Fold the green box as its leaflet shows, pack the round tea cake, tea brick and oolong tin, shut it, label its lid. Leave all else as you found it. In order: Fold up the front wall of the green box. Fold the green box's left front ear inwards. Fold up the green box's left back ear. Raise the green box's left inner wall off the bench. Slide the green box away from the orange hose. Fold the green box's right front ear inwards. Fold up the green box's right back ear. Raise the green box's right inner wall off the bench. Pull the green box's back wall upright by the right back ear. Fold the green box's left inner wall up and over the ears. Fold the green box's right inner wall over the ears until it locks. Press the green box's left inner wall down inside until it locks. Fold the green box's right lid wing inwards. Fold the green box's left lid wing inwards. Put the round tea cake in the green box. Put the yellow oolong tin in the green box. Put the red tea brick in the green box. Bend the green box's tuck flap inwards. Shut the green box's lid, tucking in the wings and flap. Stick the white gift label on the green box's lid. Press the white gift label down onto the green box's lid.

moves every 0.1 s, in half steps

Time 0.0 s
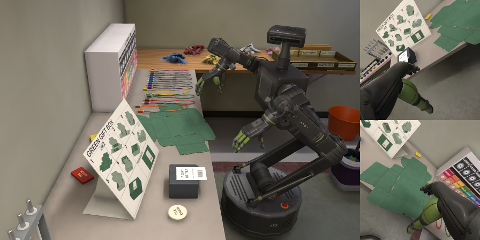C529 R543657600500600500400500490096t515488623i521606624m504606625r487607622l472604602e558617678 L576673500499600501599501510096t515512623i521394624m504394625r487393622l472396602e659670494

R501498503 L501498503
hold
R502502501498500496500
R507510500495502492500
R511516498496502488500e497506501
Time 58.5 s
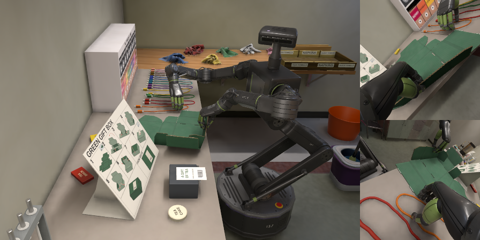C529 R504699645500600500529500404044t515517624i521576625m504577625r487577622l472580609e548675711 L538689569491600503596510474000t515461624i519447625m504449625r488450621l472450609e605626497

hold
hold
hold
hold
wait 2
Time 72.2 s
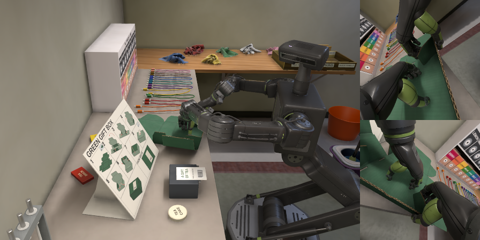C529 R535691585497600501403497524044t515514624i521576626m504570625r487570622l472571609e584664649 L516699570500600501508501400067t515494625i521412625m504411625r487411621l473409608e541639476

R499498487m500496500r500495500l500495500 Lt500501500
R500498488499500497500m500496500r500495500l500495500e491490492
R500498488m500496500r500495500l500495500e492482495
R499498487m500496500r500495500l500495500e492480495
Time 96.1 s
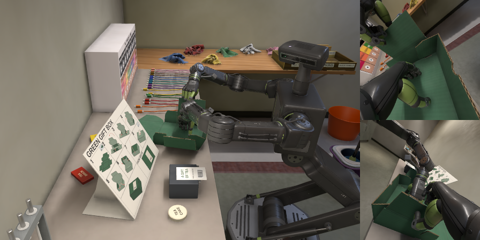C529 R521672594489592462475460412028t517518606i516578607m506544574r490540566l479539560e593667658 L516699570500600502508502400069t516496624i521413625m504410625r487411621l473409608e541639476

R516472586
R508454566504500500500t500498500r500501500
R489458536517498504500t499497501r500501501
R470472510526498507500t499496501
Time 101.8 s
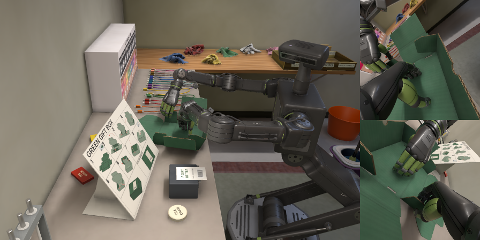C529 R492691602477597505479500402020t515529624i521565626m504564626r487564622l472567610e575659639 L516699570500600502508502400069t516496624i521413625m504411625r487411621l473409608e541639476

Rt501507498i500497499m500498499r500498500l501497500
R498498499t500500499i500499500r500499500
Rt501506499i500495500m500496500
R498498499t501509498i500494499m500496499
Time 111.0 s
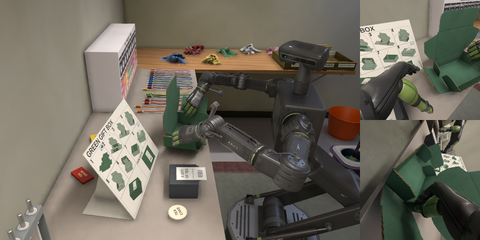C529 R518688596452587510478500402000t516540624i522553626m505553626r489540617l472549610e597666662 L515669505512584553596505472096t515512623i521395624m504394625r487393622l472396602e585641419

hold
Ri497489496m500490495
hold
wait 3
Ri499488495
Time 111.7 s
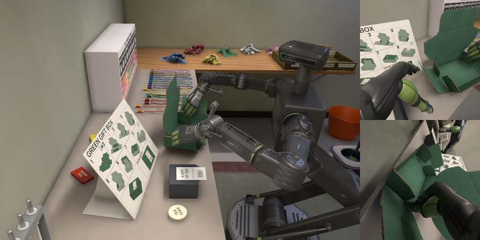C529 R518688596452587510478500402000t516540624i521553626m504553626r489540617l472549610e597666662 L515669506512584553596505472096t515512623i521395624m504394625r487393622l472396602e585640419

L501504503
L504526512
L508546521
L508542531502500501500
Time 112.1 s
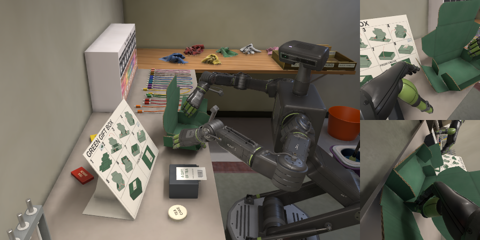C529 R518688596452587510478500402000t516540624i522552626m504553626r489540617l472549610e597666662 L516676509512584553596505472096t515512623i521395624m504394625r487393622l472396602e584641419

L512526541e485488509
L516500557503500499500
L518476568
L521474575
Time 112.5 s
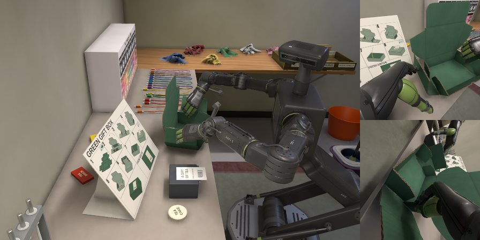C529 R517688596452587510478500402000t516540624i522552626m504553626r489540617l472549610e597665662 L519675522512583555596505472096t515512623i521394624m504394625r487393622l472396602e579637423

L520482577497500501500
L521496579e451458547
L520506577496500500500
L519510574489500502500
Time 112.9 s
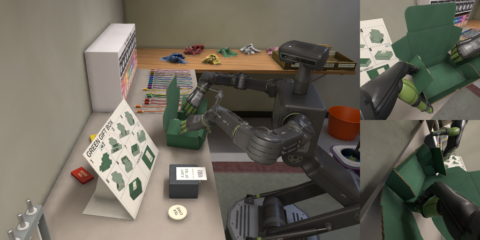C529 R518688596452587510478500402000t516540624i522552626m504553626r489540617l472549610e597665662 L524674539511585552596505472096t515512623i521394624m504394625r487393622l472396602e568628433

L518510566480500506500
L514504549470500507500
L509498534466500509500e473438576
L509502527466500512500m501501501e480444573
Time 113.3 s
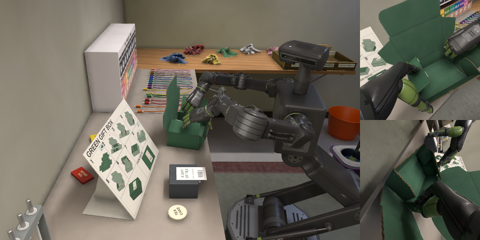C529 R518688596452587510478500402000t516540624i522552626m504553626r489540617l472549610e597665662 L526675547506594535596505471096t515512623i521395624m503392624r487393622l472396602e559617449

L507510523469498518500m501502501
L507522519475498524500m502502501
L508532514479498529500m503502501
L507538511482500529500
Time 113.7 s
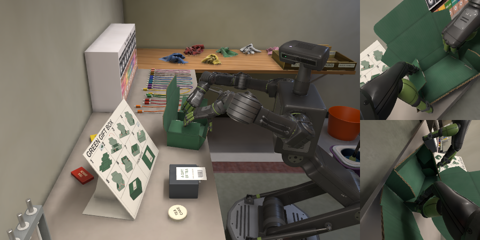C529 R518688596452587511478500402000t516540624i522552626m504553626r489540617l472549610e597665662 L527678550482597514594521473096t515512623i519393624m502393625r487393622l472396602e555610463

L502540511484500525500t500490502i502506502m502509501r500507500l501504503
L496534510488502511500i502513502m502513501r500512500l501508504
L490526505t500491501r500512500
L487526501t500498501m502512501r500504500l500505502e497504501
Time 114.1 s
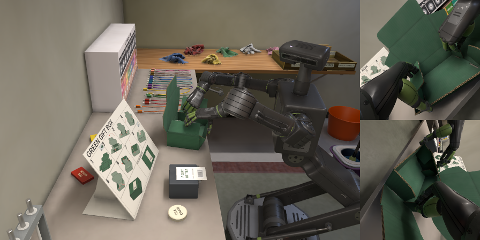C529 R518688596452587511478500402000t516540624i522552626m504553626r489540617l472549610e597666662 L526680551469595510591532473096t515510623i517397624m503398625r487405622l473406607e553610471

L486528500t500491502i504505502m501502500l499498499
L483528501t500486503i504506503m501502501r500499500l499497499
L481530500494502487500r500501500
Rt502516494i498488495r497514508 L477530499
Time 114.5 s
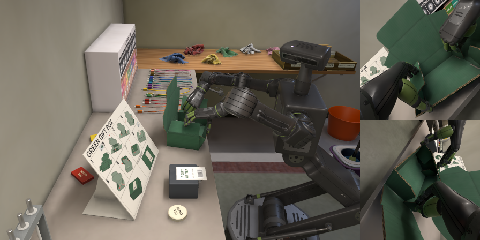C529 R518688597452587511478500402000t516540624i522552626m504553626r489540617l472549610e597666661 L525679551470595510591531472096t515511623i517399625m503400625r487404622l473404607e553610471

L475532498m501500500
L475534498
L474536496495500490500
L477538488
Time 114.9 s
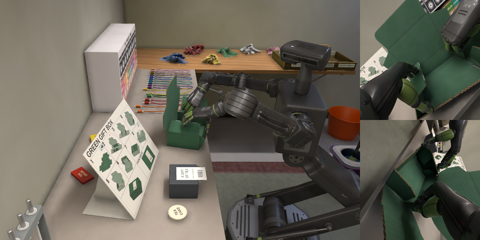C529 R518688597452587511478500402000t516540625i522552626m504553626r489540618l472549610e597666661 L523679551472595510591530472096t517514622i518399625m504400625r487405622l472404607e553610470

L478540479495500490500
L478544472
L479546466492500490500
L480548464
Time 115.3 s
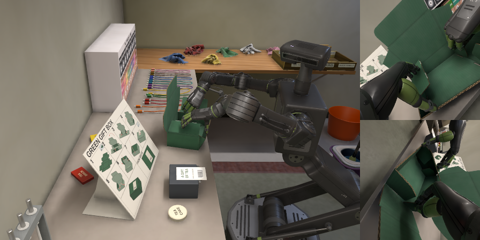C529 R518688597452587510478499402000t516539625i522552626m504553626r489540618l472549610e597666661 L522680548475596510592527471096t528513622i523395624m504399625r487405622l472404607e554611465

L480548461
L483548468
R497518498500500493500 L486546474
hold
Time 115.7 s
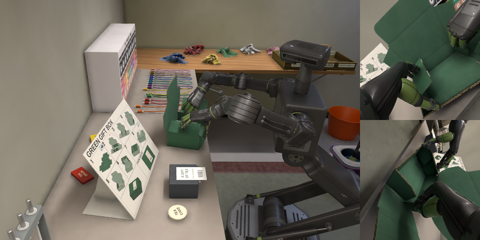C529 R518688597452587510479499402000t516539625i522552626m504553626r489540618l472549610e597666661 L521680546476596511592526472096t535513622i524394624m504398625r487405622l472404607e555612462

hold
L492538486490498496500t483485504e493502515
L499530494488498493500t483489504i497507502m500500501r500497500l500497499
L502524504489500491500t484496502i497504501m500498501r500492500l500494497
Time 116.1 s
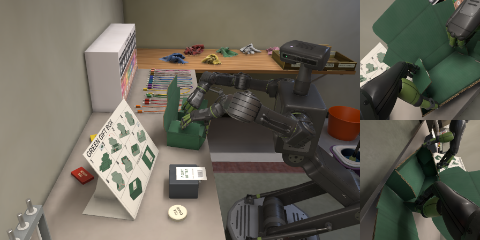C529 R518688596452587510479499402000t516539625i522552626m504553626r489539617l472549610e597666661 L522680547478597509593524472096t531510623i523392623m503396624r487403622l473403606e555611464

L506516509492500490500t486501501i498503501m501498501r500489500l500493496
L509510513491502487500t487503500m502498501l499493496
L514506516491504487500t488504499
L518506513t490503499i501506503
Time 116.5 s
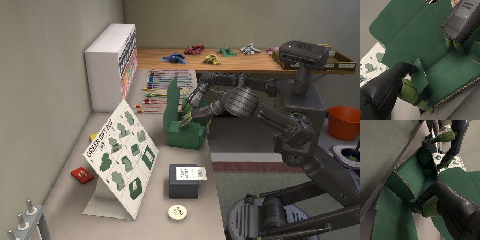C529 R518688596452587510479499402000t516539625i522552626m504552626r489539617l472549610e597666661 L524680549482598505594519473096t516513623i518389622m501390624r487394622l472398604e555608469

L521510508499504494500t497500500i502508503m504503501
L521512504499504497500i503510503m505505501
L522516502499506497500t502499501i503510504m505506502
L519522503501504503500i504510504m504507502e495502508
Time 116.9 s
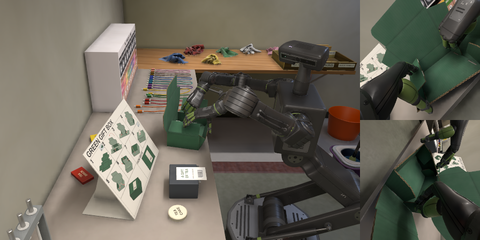C529 R518688596452587510479499402000t516539625i522552626m504552626r489539617l472549610e598666662 L527680550478597507594523473096t514512623i518390622m504389624r487393622l472398603e554608470

L517528504501504506500t501500500i504510504m504508502
L514530504502506508500i504512504m503510502
L514532504501506506500i505514505m503512502
L511528505500506500500i505515505m503513502
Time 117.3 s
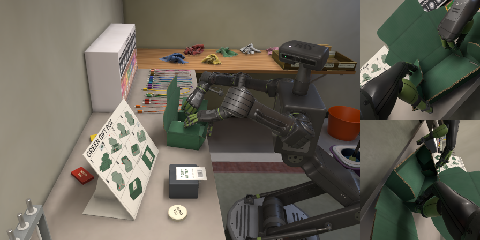C529 R518688596452587510479500402000t516539625i522552626m504552626r489539617l472549610e598666662 L527682550467594510590534475096t515512623i518388621m504387624r487393622l472398603e552610473

L511522505i505517506m503515502
Li506519506m504516502
Li506520506m503517502
L510520504t500490502i504518506m502517502r500506500l500505503
L507520504i502519504m500518502r500512500
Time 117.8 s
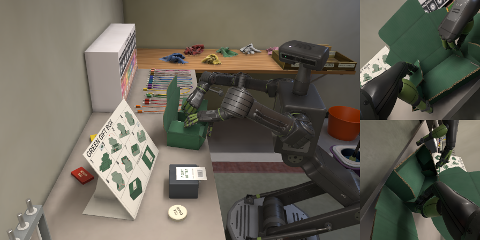C529 R518688596452587510479499402000t516539625i522552626m504552626r489539617l472549610e598666662 L527682550466593510590536476096t515511623i519390622m504390624r487395622l472398604e552610473

L504520505i502514503m500516501
L500520504494506487500t500499500i503516503r500504500l500504502
L495520504i503514504m501516502r500503500l500502501
L493522503494506487500i503515504
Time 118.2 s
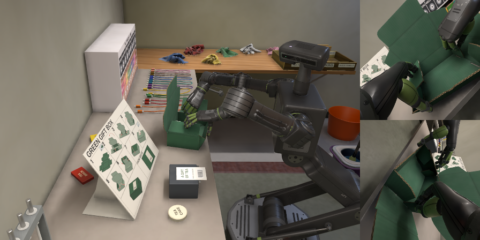C529 R518688596452587510478500402000t516539625i522552626m504553626r489539617l472549610e598666662 L526682551467594510590535475096t515511623i517393622m503393623r487404622l472405607e552610473

L491522504m501510502
L488524504494504484500i504513503e500502500
L486524503m501509502
L483526504494502484500
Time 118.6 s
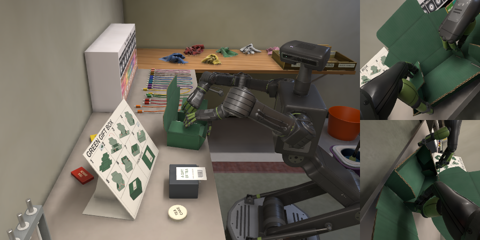C529 R518688596452587510478500402000t516539625i522552626m504553626r489539618l472549610e597666661 L525682551467594510590535473096t516515622i517396623m503397623r487407622l472405607e553610472

L479526503m501509502
L477528502493502481500i504507503
L479528503i504507502
hold
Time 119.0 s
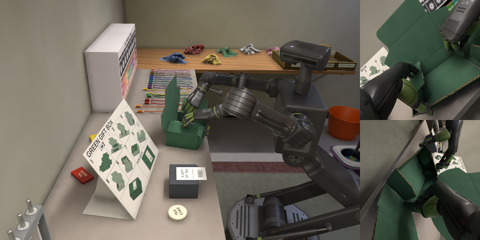C529 R518688596452587510478500402000t516539625i522552626m504553626r489539618l472549610e597666661 L523681551468594510590534473096t513516621i517397624m502398624r487407622l472405607e553610472

Lt502489504i504506502m502503502l500501500
Lt501484505i504508503m501504502
hold
hold
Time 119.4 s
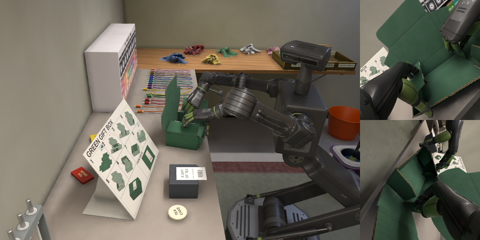C529 R518688596452587510478500402000t516539625i522552626m504553626r489539618l472549610e597666661 L523681551468594510590534473096t513518621i517398624m503400624r487407622l473406607e552610472

L486530503
Lt502483505
Li502507501
L491526499501502487500t502486504i502505501m502503501r500499500l500498500
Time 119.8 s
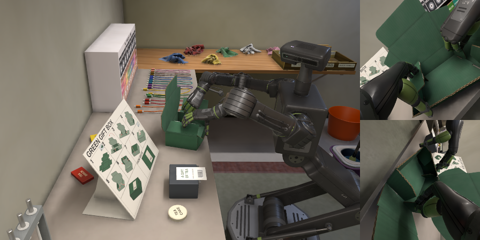C529 R518688596452587510478500402000t516539625i522552626m504553626r489539617l472549610e597666661 L523681551468594510590533473096t513517621i517398624m502399624r487407622l473406607e552610472

L494520494513502491500t502488504i502503502m502500501r500494500l500495498
L498514489517502496500t502491503i502501501m502499501r500492500l500493497
L499508487517502499500i502503502m501499501r500492500
Rt501517493m500491495 L500502488521502501500t502490503i503501501
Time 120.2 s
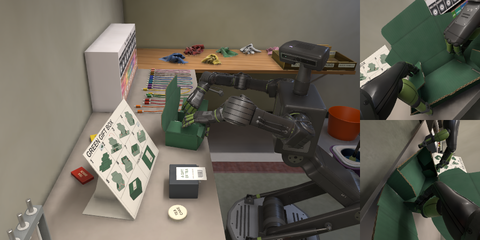C529 R518688596452587510478499402000t516539625i522552626m504553626r489539617l472549610e598666662 L523682550467592521589538476096t514516622i518397625m504397625r487400622l472400605e552615465

L503496488521500504500t502492502i503501501e503524462
L503492488522500507500e504522467
R501518503 L505492489521500508500i501504501m500505500r500504500l500503502
L502494494515500507500t500499500i500511500r500509500
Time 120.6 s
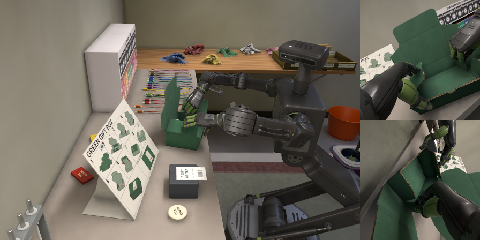C529 R518688596452587510479499402000t516539624i522552626m503553626r489539617l472549610e598666662 L524680548462585537587547483093t516506624i522397625m504398625r487398622l472399604e553621457

L496498500506498506500t499501500m500505500r500504500l500503502
L493500503503498507500i500504500m500505500r500504500l500502501
L493502503503498507500t499497500m500501500r500504500l500505502
L494504501501498506500t500488502i500502501m500502500
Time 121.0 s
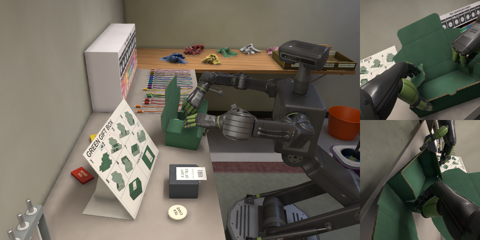C529 R518688596452587510479499402000t516539624i522552626m503553626r489539617l472549610e598666662 L523680548457581540585552487088t515507624i521404626m504405625r487405622l473404607e552624457

L493502503501498506500t500482502i499507501m500502500
L493502503503498507500t500482502i499508501m500503500
L493502503503498507500t500493500i500505500r500502500l499499500
L493502503503498507500t502500500i500503500r500503500
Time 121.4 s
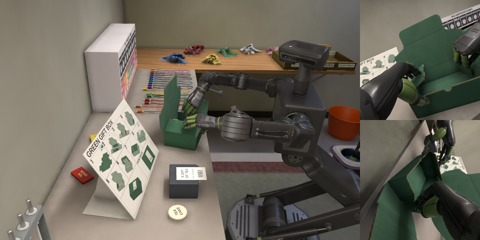C529 R518688596452587510479499402000t516539624i522552626m503553626r489539617l472549610e598666662 L522680548453578540582556489071t513494626i520409626m504407625r488408622l473410609e550626458

L493500503503498507500l499499500
L495502504t503498500i500502500m500501500r500503500l500501500
L498502503499500502500i500501500
hold
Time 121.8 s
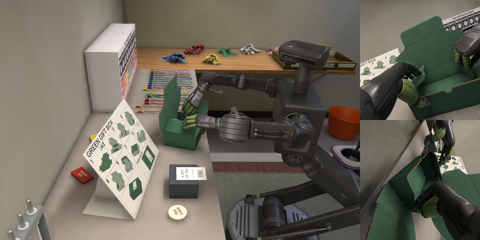C529 R518688596452587510478499402000t516539624i522552626m503552626r489539617l472549610e598666662 L521680548450576541581558490073t514498625i521411626m504408625r488412622l473410609e549627459

Lt503495500m500501500
L496502502i500502500l500501500
L492504505490502494500m500502500r500501500
L491508506480504487500t503497500i500501499m500501500e507466511
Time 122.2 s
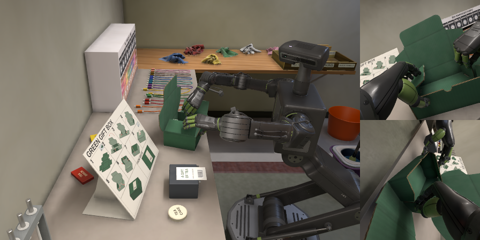C529 R518688596452587510478499402000t516539624i522552626m503552626r489539617l472549610e598666662 L521681549452579538582556487071t514497625i521411626m504409625r488412622l473411609e550626459

L490510508475504484500t502499500i500499500e508460517
L489512507475506484500t501501500m500499500e510462518
L486512508475506484500t499501500e509464520
L486510508473506483500t499501500i500499500
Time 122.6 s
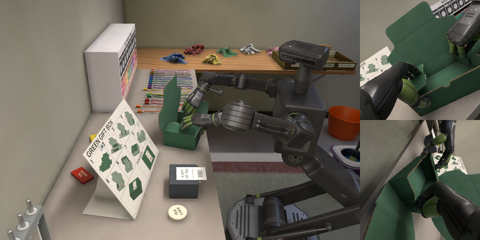C529 R518688596452587510478499402000t516539624i522552626m503553626r489539617l472549610e598666662 L519683550463589525587543474074t516498624i521411626m504408625r488413622l473411609e552617463

L489510507473506483500
L488510504475504484500t499499500
L488510497484502488500i500499499
L488510485493502493500
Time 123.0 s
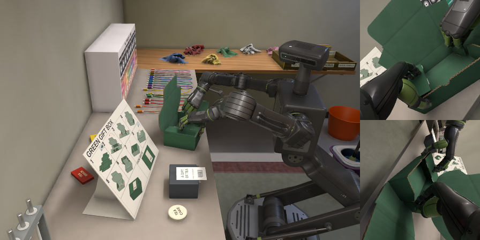C529 R518688596452587510479499402000t516540624i522552626m503553626r489539617l472549610e598666662 L518684550473596511589529466077t517501624i521410626m504408625r488413622l473411609e553611468

Rt500517493 L487510475496500495500t498498500i500499500
L488510474499500494500e502516471
L487510475e500522467
L487512475499500494500e500522469
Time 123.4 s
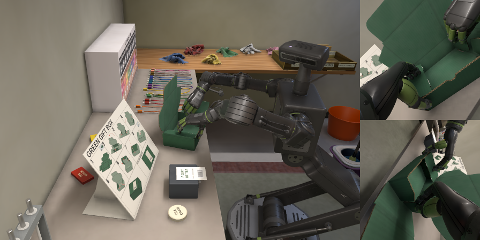C529 R518688596452587510479499402000t516540624i522552626m503553626r489539617l472549610e598666662 L516685546475596510590527464078t517502624i521409626m504408625r490412621l473411609e554614462

L490512479r498501500e500516481
hold
hold
hold
